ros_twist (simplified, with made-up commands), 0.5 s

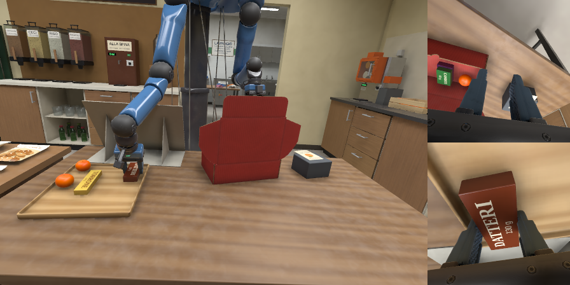R 295 -496 27, -38 18 -91, -42 -91 0, 50. L 305 121 238, 26 -4 -97, 17 98 0, 34. Base. Camera 1117 -684 424, -78 54 -32, 55 83 6

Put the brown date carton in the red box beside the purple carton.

right_twist: {linear: {x: 0.035, y: -0.031, z: 0.166}, angular: {x: -0.16, y: -0.21, z: 0.19}}
right_gripper: {position: 0.040}
left_twist: {linear: {x: 0.000, y: 0.000, z: 0.000}, angular: {x: 0.00, y: 0.00, z: 0.00}}
left_gripper: {position: 0.034}
cmd_vel: {linear: {x: 0.000, y: 0.000}, angular: {z: 0.000}}
